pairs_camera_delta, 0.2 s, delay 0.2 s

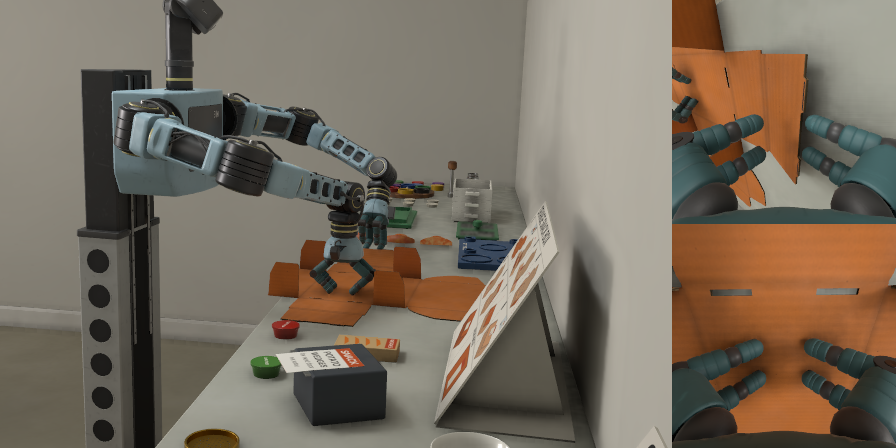R 15 157 1817, -2 98 19, -97 -6 23, 35, tips 18 -26 111, 19 26 111, -19 26 111, -19 -26 111. L 88 68 2100, -15 92 -35, 19 38 91, 36, tips 19 26 111, 19 -26 111, -19 -26 111, -19 26 111. Base. Camera 502, 2 -98 -19

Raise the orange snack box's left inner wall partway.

R: position x=-1 y=+10 z=+2 rotation rx=+0.2 ry=+0.0 rz=+0.4 grip=+8 thumb thumb_x=+1 thumb_y=-5 thumb_z=+3 index index_x=+0 index_y=+4 index_z=+3 middle middle_x=+0 middle_y=+4 middle_z=+3 ring ring_x=+0 ring_y=-3 ring_z=+2 | L: position x=-6 y=+21 z=-19 rotation rx=+0.7 ry=-0.1 rz=-0.2 grip=-1 thumb thumb_x=+0 thumb_y=+0 thumb_z=-1 index index_x=+0 index_y=+0 index_z=+0 middle middle_x=+0 middle_y=+0 middle_z=+0 ring ring_x=+0 ring_y=+1 ring_z=-1 | base forward=+0 left=+0 turn_left=+0.0
